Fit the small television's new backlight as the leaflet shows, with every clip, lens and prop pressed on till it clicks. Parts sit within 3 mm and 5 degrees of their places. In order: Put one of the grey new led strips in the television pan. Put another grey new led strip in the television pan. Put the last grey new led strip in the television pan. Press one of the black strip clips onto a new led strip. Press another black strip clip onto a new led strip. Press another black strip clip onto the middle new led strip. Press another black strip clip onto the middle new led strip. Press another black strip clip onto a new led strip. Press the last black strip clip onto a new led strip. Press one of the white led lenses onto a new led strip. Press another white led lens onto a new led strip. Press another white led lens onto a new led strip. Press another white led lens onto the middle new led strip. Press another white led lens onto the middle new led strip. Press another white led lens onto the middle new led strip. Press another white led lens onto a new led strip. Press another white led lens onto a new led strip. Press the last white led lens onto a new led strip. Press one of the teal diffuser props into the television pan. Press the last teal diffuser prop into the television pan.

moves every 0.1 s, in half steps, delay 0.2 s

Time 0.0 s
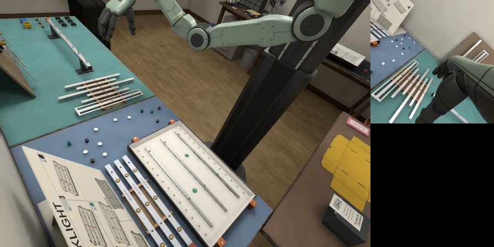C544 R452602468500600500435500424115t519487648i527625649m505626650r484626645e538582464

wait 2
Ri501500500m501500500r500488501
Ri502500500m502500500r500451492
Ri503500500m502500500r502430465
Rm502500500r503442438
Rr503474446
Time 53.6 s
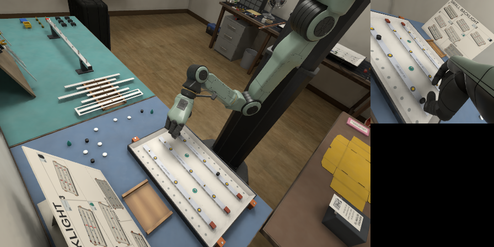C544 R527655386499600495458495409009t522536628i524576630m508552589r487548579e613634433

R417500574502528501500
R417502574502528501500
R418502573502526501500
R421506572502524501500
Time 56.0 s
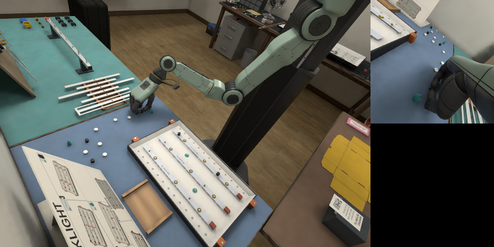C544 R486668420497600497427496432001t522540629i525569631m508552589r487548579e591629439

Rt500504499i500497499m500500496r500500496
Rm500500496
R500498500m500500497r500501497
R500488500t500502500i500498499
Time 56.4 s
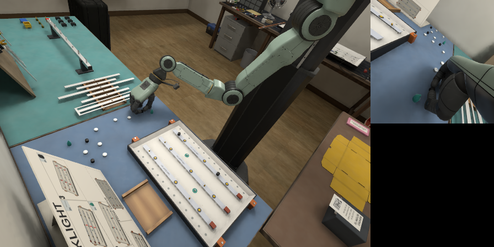C544 R486668420497600497427495432002t522540628i524569631m508552586r487548576e591629439

R503474497
R514460483
R526454465t501501499r500500501
R543464444
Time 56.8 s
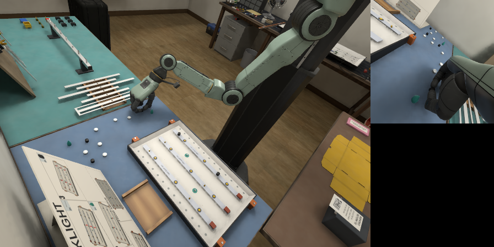C544 R487665420497600497427495432001t522540629i524568631m508552583r487549574e591628439

R555480426i500499499m500500501
R561492418500500500500
R561494418
R561494418
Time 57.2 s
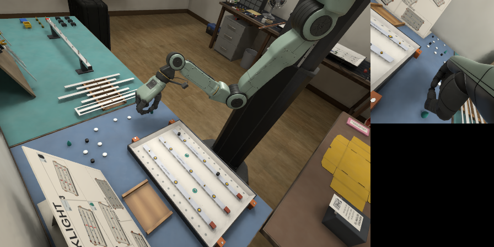C544 R495657408497600497427495432001t523540629i524568631m508552584r487549574e597631435

R560494420
R554496428
R545498438
R534502455
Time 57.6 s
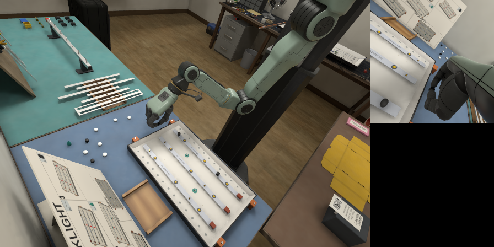C544 R509656390496600497427495432001t523540628i524569631m508552584r487549574e608633431

R521504474
R510504488
hold
hold
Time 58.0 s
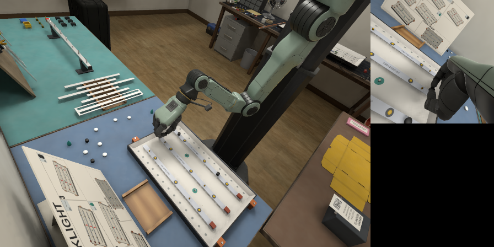C544 R517656379496600497427495432001t523540628i524569631m508552584r487549574e612634430

hold
R501508493t500503499i500498499
R501518483m500500498r500500499
R503524484i501497499r500500498
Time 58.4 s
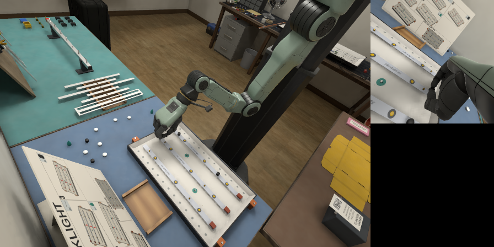C544 R517656379496600497427495432001t523540628i524569631m508552584r487549574e613634430

R500524490m500501498
R501520496
R500516497m500500499
R501512498
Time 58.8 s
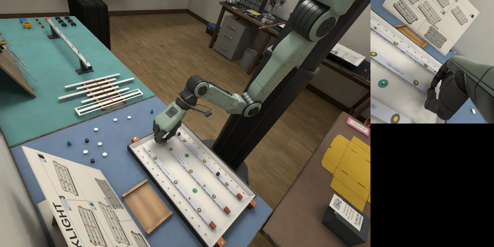C544 R517661376497600497427496432001t523541628i525568631m508553582r487549573e613634430

R500510500
hold
hold
hold
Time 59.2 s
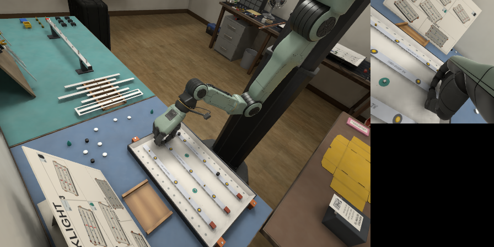C544 R517664376496600497427495432000t522541628i525568630m508553581r487549573e614634431

R500502500t500501500i500499500
R500500500t500501500i500499500
R500498500t500499500i500501500
R500498500
R500498500t500499500i500501500
R500496500t500498500i500501500
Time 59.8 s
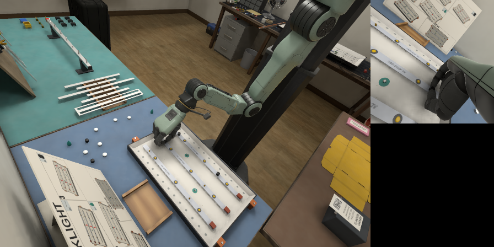C544 R517663376496600497427495432001t522540628i525569631m508553581r487549573e614634431

R500496500t500494501i499506499
R500494500t500495500i499507499m500500504r500499503
R497484500t500498500i499506500m500500506r500499505
R493476497500502500500t500501500i499502501m500500506r500499505
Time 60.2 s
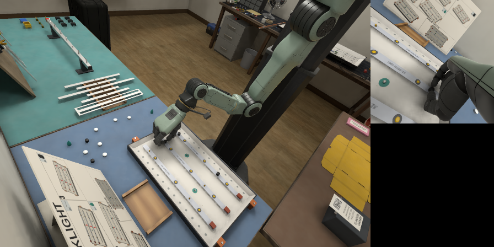C544 R517663376496600497427495432008t522536629i524573630m508553582r487549573e614634431

R472474487500508500500m500500504r500500504
R449474477500518500500
R431480467500526500500
R421488461500532500500m500500501
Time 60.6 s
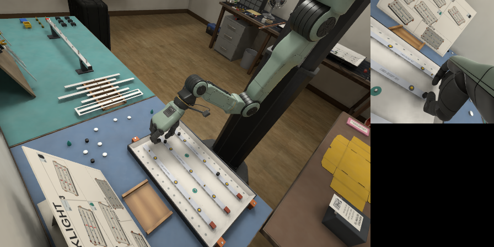C544 R513658374496600497424495436010t522536629i523577631m508552588r487548579e611634429

R416494460500534500500
R416496460502534501500
R417498463500534503500
R418498462500534503500
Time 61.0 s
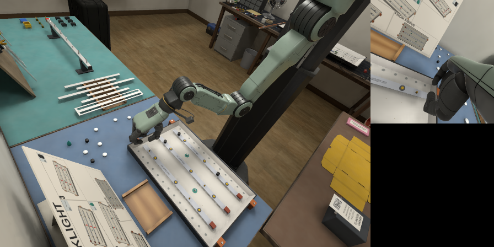C544 R495655366497600498410496456010t522536629i523577631m508552589r487548579e596629421

R416500460500536503500
R416500460500534503500
R422504463500532503500
R428504465499530502500
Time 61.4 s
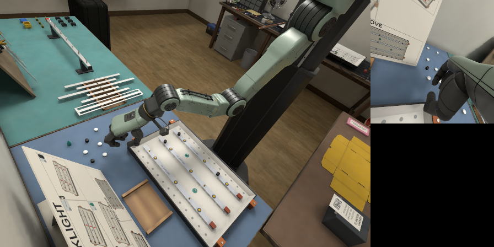C544 R477655357497600499402496481010t522536629i523577631m508552589r487548579e582621410

R436508471500524503500
R443514475500516503500
R455520479500510503500
R472522487
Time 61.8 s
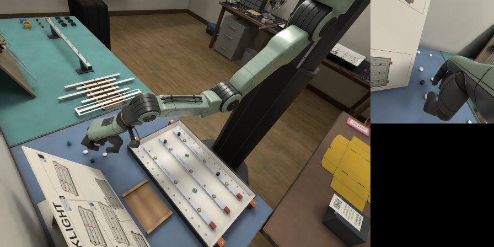C544 R461657350497600500400497501010t522536629i523577631m508552589r487548579e568608400

R491522495
R498514499
hold
hold
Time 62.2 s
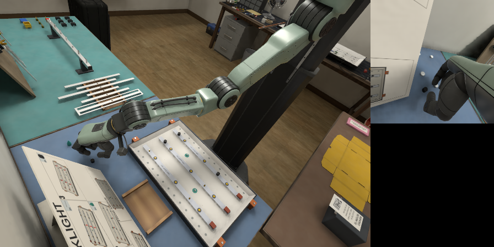C544 R456661348496600501400496504010t522536629i523577631m508552589r487548579e562601396

hold
R494510495
R489518488
R490522490
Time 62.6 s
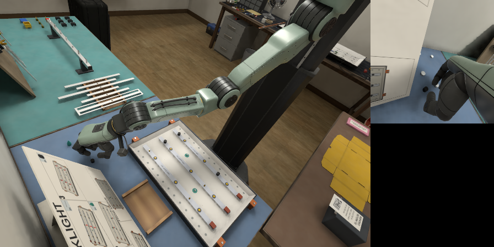C544 R456662347495600500400495504010t522536629i523577631m508552589r487548579e562601396

R495524493t500501500i500498500
R500520497t500505500i501495500
R500512500i501495500
Ri501495500
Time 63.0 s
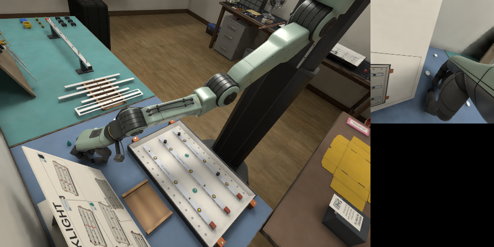C544 R454667346496600501400496504009t522536629i523576631m508552589r487548579e559597393

R500502500i500495500
Ri500495500
Rt500499499i500499499
Rt500500498i500499498m500500497r500500498
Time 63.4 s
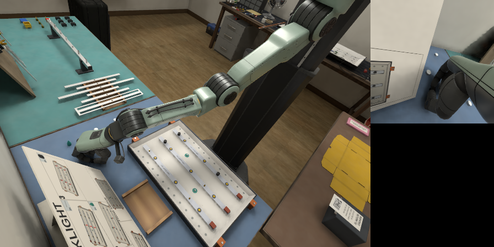C544 R454668346495600500400495504002t522540629i524570631m508552589r487548579e559596393

Rt500503499i500497499m500500496r500500496
hold
Rm500500496r500501497
R500498500r500501498
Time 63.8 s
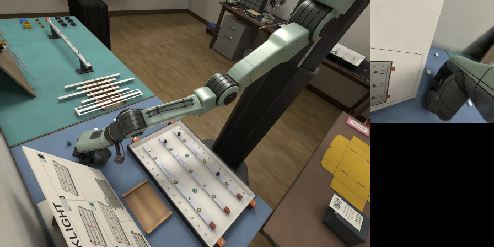C544 R454668345495600500400495504001t522540628i524568631m508552586r487548576e559596393

R502486501
R506472499
R524468499
R544468497t500502499m500500501
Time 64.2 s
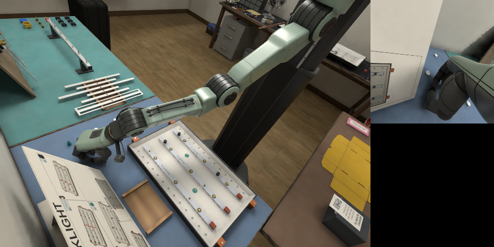C544 R454666346495600501400495504001t522540629i524568631m508552583r487549574e559597393

R559474494500498500500i500498499
R572480491r500500501
R587488491500498497500
R598492490500498497500
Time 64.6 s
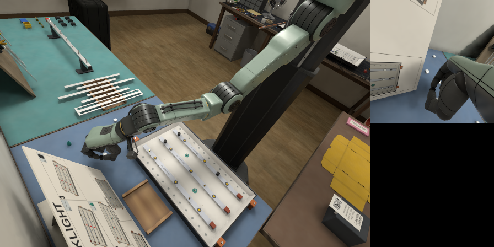C544 R464659345494600500400494503001t522540629i524568631m508552584r487549574e568606396

R607496489501496498500t501501500
R610498488
R610500488501498498500
R610500488501496498500
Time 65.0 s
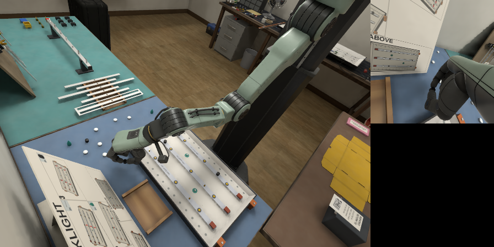C544 R486657342494600500400494501001t522540629i524568631m508552584r487549575e583618400

R611500490
R610498488500496497500
R610498488
R610500488503498497500
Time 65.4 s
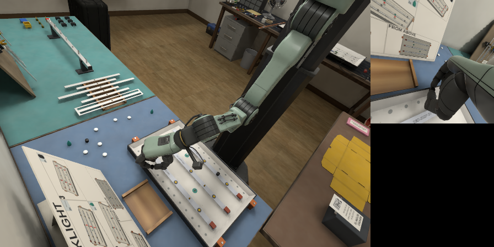C544 R510657340494600499400494499002t523540629i524568631m508552584r487549575e598626405

R613500488503496497500
R611500487
R610500488500498497500
R603500491500498497500
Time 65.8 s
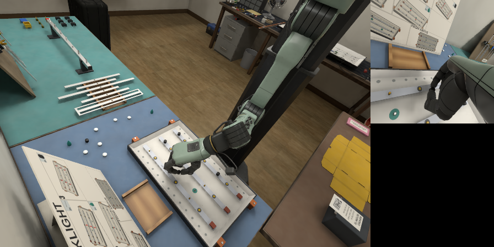C544 R535656338494600500400494496002t523540629i524568631m508552584r487549575e610631410

R590500491
R569504491
R545506495
R524504496
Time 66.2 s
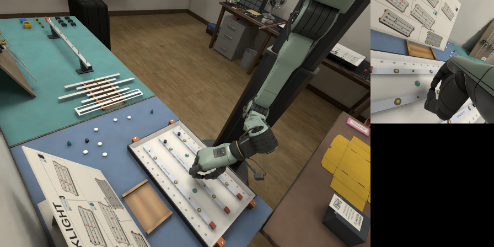C544 R556656336494600499400494496002t523540629i524568631m508552584r487549575e619633415

R508502499
hold
hold
R495508491
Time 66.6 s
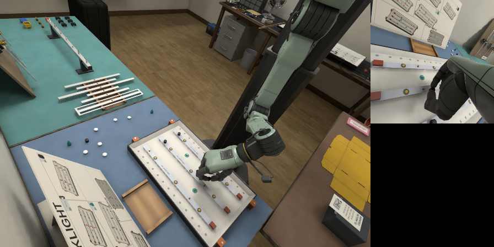C544 R560657335495600499400495495002t523540629i524568631m508552584r487549575e620633416

R491516482t500503498i501498498
R490520484i501497498m500500499r500500499
R493522489t500504499m500500498r500500498
R497520495
